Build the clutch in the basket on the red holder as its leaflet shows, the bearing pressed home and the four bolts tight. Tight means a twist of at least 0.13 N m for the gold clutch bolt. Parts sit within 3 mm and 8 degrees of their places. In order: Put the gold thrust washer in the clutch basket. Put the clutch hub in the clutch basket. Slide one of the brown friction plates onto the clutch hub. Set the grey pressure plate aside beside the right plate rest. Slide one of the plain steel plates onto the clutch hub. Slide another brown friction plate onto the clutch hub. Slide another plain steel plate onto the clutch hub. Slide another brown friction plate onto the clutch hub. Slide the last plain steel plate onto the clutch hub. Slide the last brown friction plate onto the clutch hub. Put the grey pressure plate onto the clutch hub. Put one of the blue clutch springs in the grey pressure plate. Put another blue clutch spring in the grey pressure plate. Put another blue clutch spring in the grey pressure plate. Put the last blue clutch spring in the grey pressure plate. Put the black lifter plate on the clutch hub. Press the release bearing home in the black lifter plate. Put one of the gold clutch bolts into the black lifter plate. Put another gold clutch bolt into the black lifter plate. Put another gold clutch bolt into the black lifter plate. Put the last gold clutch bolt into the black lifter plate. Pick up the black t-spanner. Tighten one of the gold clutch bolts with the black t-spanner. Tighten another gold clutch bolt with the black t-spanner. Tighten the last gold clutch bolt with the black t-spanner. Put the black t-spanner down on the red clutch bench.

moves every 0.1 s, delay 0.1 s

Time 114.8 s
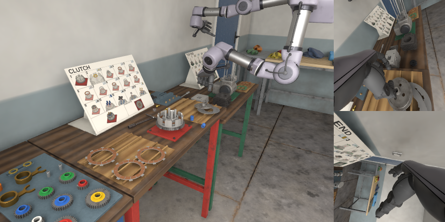C523 R584535708586545525480484597096t515488623i526605624m505606625r484606622l460602603e619489637 L556596547503600496509495401018t515476608i523430610m505457574r489460566l473462559e626554488

L487528492495493500500
L496521497
L499513499499499501500
hold
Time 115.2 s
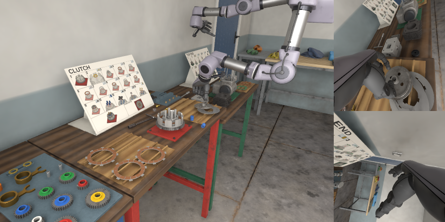C523 R584535708586545525480484597096t515488623i526605624m505606625r484606622l460602603e619489637 L552607543504599490517489402018t515476608i523430610m505457574r489460566l473462559e624554490

hold
hold
L500507498
L500513497499501500500
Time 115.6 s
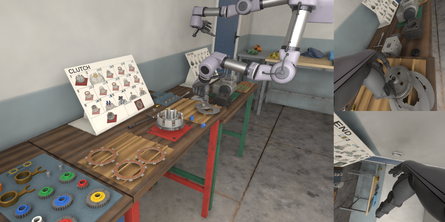C523 R584535708586545525480484597096t515488623i526605624m505606625r484606622l460602603e619489637 L551608543504599489518489402018t515476608i523430610m505457574r489460566l473462559e624554491

L501514497
L500511499
L500508499
L500505499
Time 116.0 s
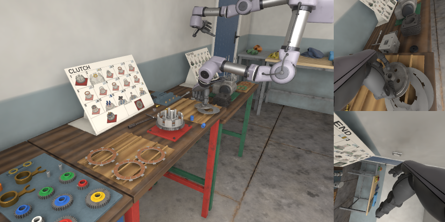C523 R584535708586545525480484597096t515488623i526605624m505606625r484606622l460602603e619489637 L552613542504599489517488402018t515476608i523430610m505457574r489460566l473462559e624554491

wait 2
Lt501498500i500502499
Lt500495500i499505499
hold
Lt500497500i500505500
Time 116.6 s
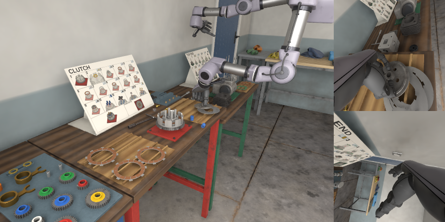C523 R584535708586545525480484597096t515488623i526605624m505606625r484606622l460602603e619489637 L552614542504599489517488402015t516474608i523433609m505457574r489460566l473462559e624554491

Li499504500
Lt500499500i499504500
Lt500501499i500501499
Lt501497498i500503498m500500497r500500498l500500498
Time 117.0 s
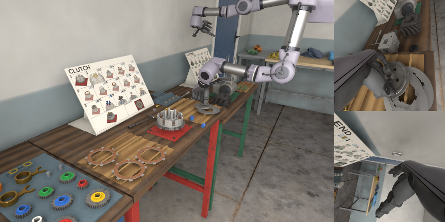C523 R584535708586545525480484597096t515488623i526605624m505606625r484606622l460602603e619489637 L552614542504599489517488402010t515472608i522437609m505457574r489460566l473462559e624554491

Lt501494497i500506497r500500497
Lt501493498m500500497l500500497
Lt501492498i499508497m500500497r500500497
Lt501492498m500500497r500500497l500500498
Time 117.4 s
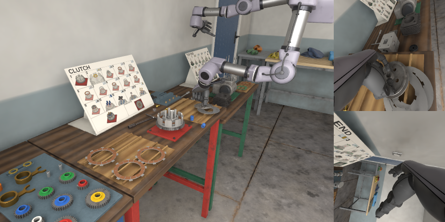C523 R584535708586545525480484597096t515488623i526605624m505606625r484606622l460602603e619489637 L552614542504599489517488402009t515471607i522438609m505457571r489460563l473462557e624554491

Lt501491498i499509497m500500497l500500498
Lt501491497i499509496m500500497r500500497l500500498
Lt502490497i499510496m500500497l500499498
Li499510495m500500497r500499497l500499498
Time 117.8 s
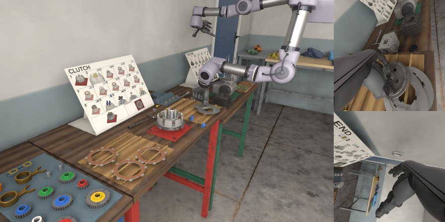C523 R584535708586545525480484597096t515488623i526605624m505606625r484606622l460602603e619489637 L552614542504599489517488402008t514471608i522439609m505457568r489460560l473462554e624554491

Lm500500497l500499498
L500498500m500499498
L500493501m500499498r500499499l500499499
L495488503m500499499l500499499
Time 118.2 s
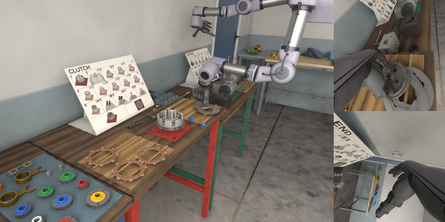C523 R584535708586545525480484597096t515488623i526605624m505606625r484606622l460602603e619490637 L552614542504599489517488402008t514470608i522439610m505456564r488459557l473461552e624554491

L485485506502500501500
L471487510505500502500t503489496i499511494r500499499
L457494513507500503500t503488495
L451500514507500503500
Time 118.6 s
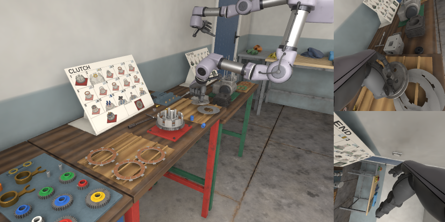C523 R584535708586545525480484597096t515488623i526605624m505606625r484606622l460602603e619489637 L545609545502600492517492402009t514470608i522439610m505455563r488458556l472460551e619554492

L456503513506500503500i499512493
L468508510505499503500
L484514505503499502500
L495514501
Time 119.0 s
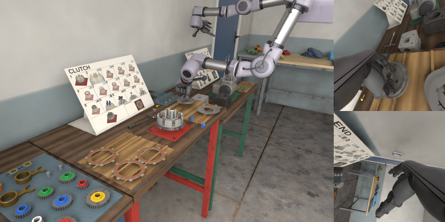C523 R584535708586545525480483597096t515488623i526605624m505606625r484606622l460602603e619489637 L527610551498600501517501402009t514470608i522439610m505455563r488457556l472460551e604550497

L499507500
hold
hold
hold
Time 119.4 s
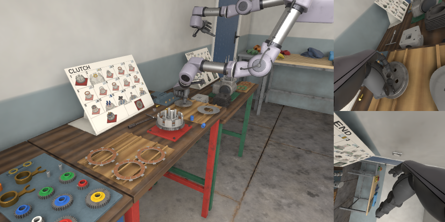C523 R584535708586545525480484597096t515488623i526605624m505606625r484606622l460602603e619489637 L525614551498600502518502402009t514470608i522439610m505455563r488457556l472460551e602550499

L500501500
L500502500501500501500
L500503500
L500504500501500501500
L500503500
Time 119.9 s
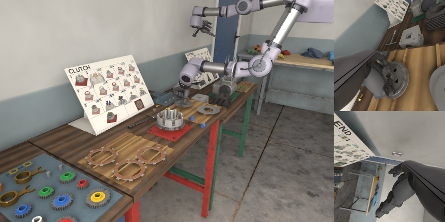C523 R584535708586545525480484597096t515488623i526605624m505606625r484606622l460602603e619489637 L525615551497600503518503402009t514470608i522439610m505455563r488457556l472460551e602550499

L500501500500500501500
L500500500500500500500
hold
hold
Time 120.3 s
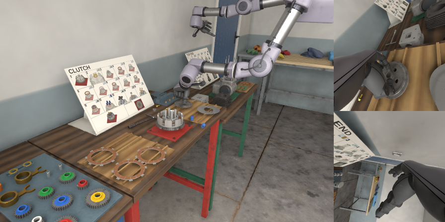C523 R584535708586545525480484597096t515488623i526605624m505606625r484606622l460602603e619489637 L525615551496600503518504402009t514470608i522439610m505455563r488457556l472460551e603550498

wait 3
L500500499t502494498i500507497
Lt500499500i500501500
Lt500501500i500499500
hold
Lt500501500i500499500
Lt500501500i500499500
Lt500504500i500496499
hold
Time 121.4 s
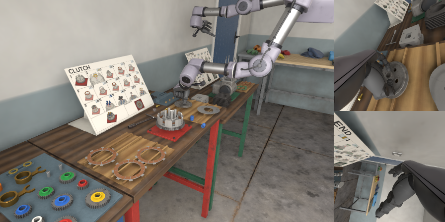C523 R584535708586545525480484597096t515488623i526605624m505606625r484606622l460602603e619489637 L525615551496600503518504402012t514472608i522436610m505455563r488457556l472460551e602550498

Lt500502500i500497500m500500502r500501502l500501501
Lt501500500m500501506r500501505l500501504
Lt501499500m500500506r500501506l501502505
Lm500500506r500501506l500502505
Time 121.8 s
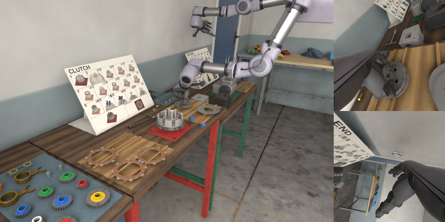C523 R584535708586545525480484597096t515488623i526605624m505606625r484606622l460602603e619489637 L525615551496600503518504402016t515475608i523433610m505456567r488459559l473461553e602550498

Lm500500505r500501505l500501504
Lm500501504r500501504l500500503
Lm500501503
L500495500l500500501
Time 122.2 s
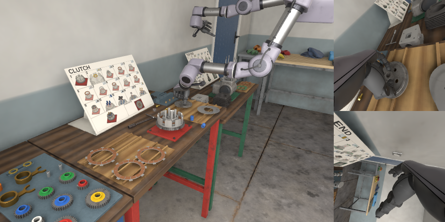C523 R584535708586545525480484597096t515488623i526605624m505606625r484606622l460602603e619489637 L525615551496600503518504402015t515474608i523433610m505456573r489460565l473463559e602550498

L500486500m500500501
L504477498
L511473495499497500500
L523478490499494499500
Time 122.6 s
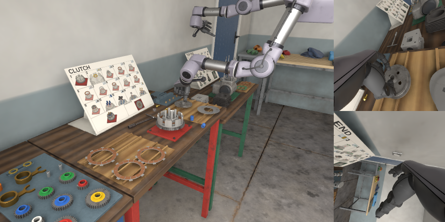C523 R584535708586545525480484597096t515488623i526605624m505606625r484606622l460602603e619489637 L526608550496600503518504402015t515474608i523433610m505457574r489460566l473463559e604550496

L538490484499490498500
L547499479499488497500
L550504478499487497500
L539509483499490498500
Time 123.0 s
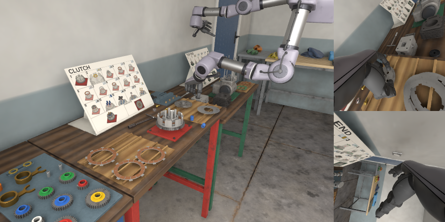C523 R584535708586545525480484597096t515488623i526605624m505606625r484606622l460602603e619489637 L543604543498600501533501406015t515474608i523433610m505457574r489460566l473463559e619553485

L523516491499494499500
L509516497500497499500
L502508499
hold
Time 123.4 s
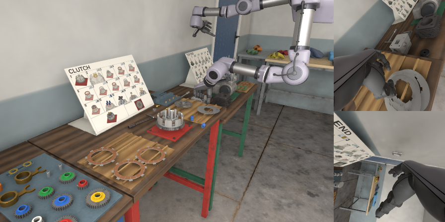C523 R584535708586545525480484597096t515488623i526605624m505606625r484606622l460602603e619489637 L552609539500600500541500409015t515474608i523433610m505457574r489460566l473463559e632553481

hold
hold
L500508501
L500514501
L501515501
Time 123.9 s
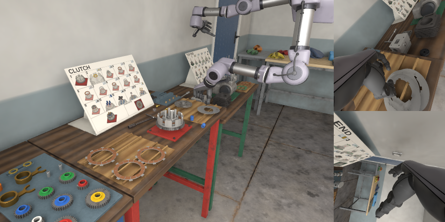C523 R584535708586545525480484597096t515488623i526605624m505606625r484606622l460602603e619489637 L552611539500600500541500409015t515474608i523433610m505457574r489460566l473463559e632553482

L501512501
L500508500
L499505500
hold
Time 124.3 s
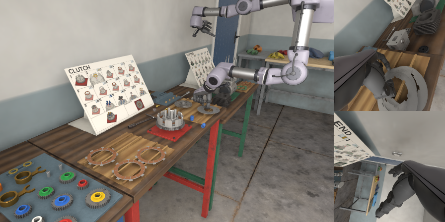C523 R584535708586545525480484597096t515488623i526605624m505606625r484606622l460602603e619489637 L552616539500600500541500409015t515474608i523433610m505457574r489460566l473463559e632553483

hold
Lt501499500i500502500
Lt500495500i499505500
hold
Li500505500
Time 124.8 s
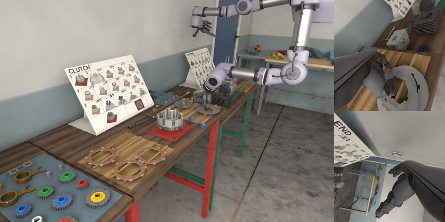C523 R584535708586545525480484597096t515488623i526605624m505606625r484606622l460602603e619489637 L552616539500600500541500409011t515472608i522437609m505457574r489460566l473463559e632553484

Lt500498500i499505500
Li499505500
Lt500498500i499505500
Lt500497500i499505500
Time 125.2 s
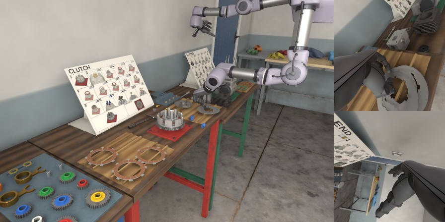C523 R584535708586545525480484597096t515488623i526605624m505606625r484606622l460602603e619489637 L552616539500600500541500409004t515469608i522443609m505457574r489460566l473463559e632553484

Lt500496500i499505500
Lt501497498i500503498m500500499
Lt501493496i499506495m500500497r500500497l500500498
Lt502490495i500508494
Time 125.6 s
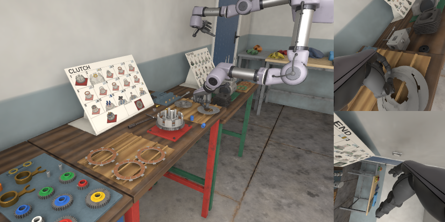C523 R584535708586545525480484597096t515488623i526605624m505606625r484606622l460602603e619489637 L552616539500600500541500409003t515469609i522444610m505457574r489460566l473463559e632553484

Lm500500497r500500497l500500497
Lt502489495i499510494m500500497r500500497
Lm500500497l500500498
Lm500500497r500500497l500500498
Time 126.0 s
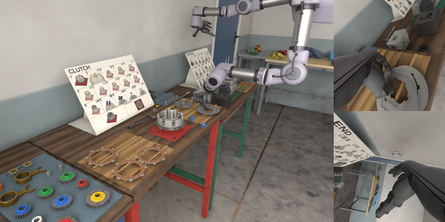C523 R584535708586545525480484597096t515488623i526605624m505606625r484606622l460602603e619489637 L552616539500600500541500409003t515468608i522444610m505457570r489460561l473463556e632553484

hold
Lm500500497r500499497l500499498
L500495500
L500488500m500500497r500499498l500499498
L500479500
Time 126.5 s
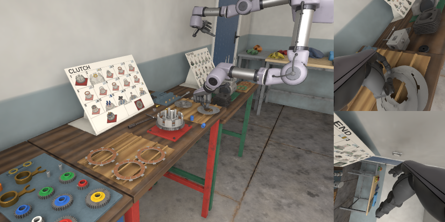C523 R584535708586545525480484597096t515488623i526605624m505606625r484606622l460602603e619489637 L552616539500600500541500409003t514468609i522444609m505457566r488459558l473462553e632553483

L499471499i499510495m500499498r500499499l500499498
L495466494500497500500
L488465488500493500500
L476474475501486500500
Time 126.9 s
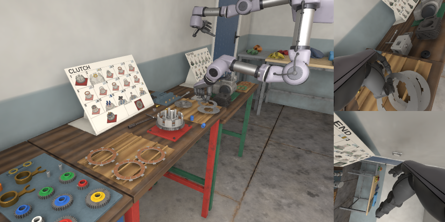C523 R584535708586545525480484597096t515488623i526605624m505606625r484606622l460602603e619489637 L551604539500600500542500409004t514468609i522445610m505456563r488458556l472461551e631552479

L465485464501480500500
L460490458501477500500
L459491459501476501500
L460491460501477502500
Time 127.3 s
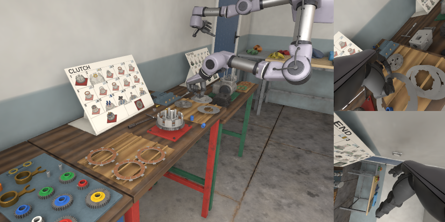C523 R584535708586545525480484597096t515488623i526605624m505606625r484606622l460602603e619489637 L538596525500600501565501424004t514468609i522445610m505456563r488458556l472461551e622546464

L459490458501476502500
L459490458501476502500
L458490458501475502500
L458491458500475502500
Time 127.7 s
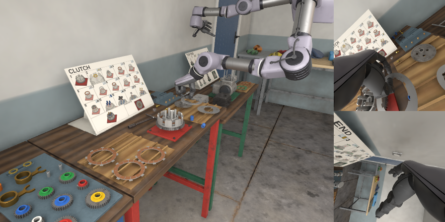C523 R584535708586545525480484597096t515488623i526605624m505606625r484606622l460602603e619489637 L520591507497600503587504451004t514468609i522445610m505456563r488458556l472461551e613537453

L460491459500476502500
L460493460500477502500
L464497463500479501500
L477508476499486501500
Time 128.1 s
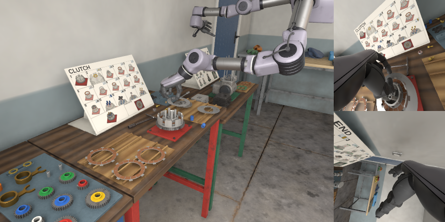C523 R584535708586545525480484597096t515488623i526605624m505606625r484606622l460602603e619489637 L503588489494600503599506484004t514468609i522445610m505456563r488458556l472461551e604532452

L489517488499493501500
L498515498
L500506500
hold
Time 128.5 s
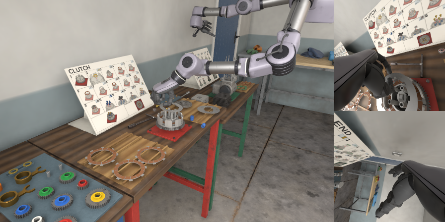C523 R584535708586545525480484597096t515488623i526605624m505606625r484606622l460602603e619489637 L496592483494600502600507498004t514468609i522445610m505456563r488458556l472461551e601535457

hold
L500500500500499500500
L500501500500497502500
L499501499500496503500
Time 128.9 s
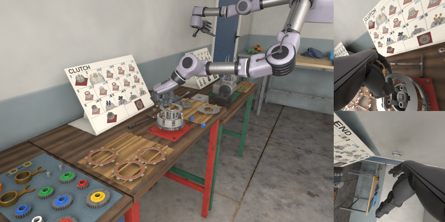C523 R584535708586545525480484597096t515488623i526605624m505606625r484606622l460602603e619489637 L496592483493600502600507498004t514468609i522445610m505456563r488458556l472461551e601535457

L500503499
L500504499500499501500t503488494r500499499l500499500
L500505500
L500506500
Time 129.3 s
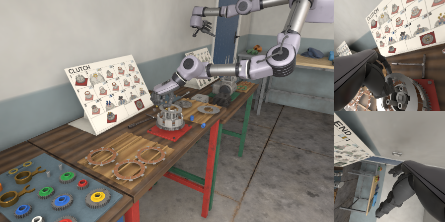C523 R584535708586545525480484597096t515488623i526605624m505606625r484606622l460602603e619489637 L496593482490599501599510502004t514468609i522445610m505456563r488458556l472461551e602536458

L500505500
L500505500
L500505500
L500505500
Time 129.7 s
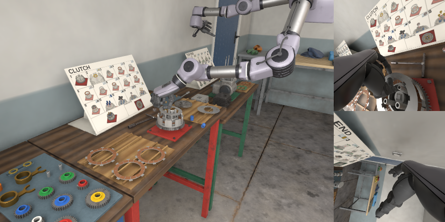C523 R584535708586545525480484597096t515488623i526605624m505606625r484606622l460602603e619489637 L496596482490599501599510502004t515468609i522445610m505456563r488457555l472460551e603537459

L500506500
L500506500
L500506500
L500505500
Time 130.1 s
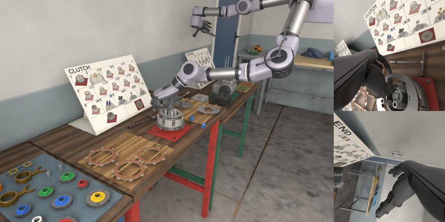C523 R584535708586545525480484597096t515488623i526605624m505606625r484606622l460602603e619489637 L496598482490599501599510502004t515468609i522445610m505456563r488457555l472460551e603538461

L500505499
L500505499
L500506500
L500506500
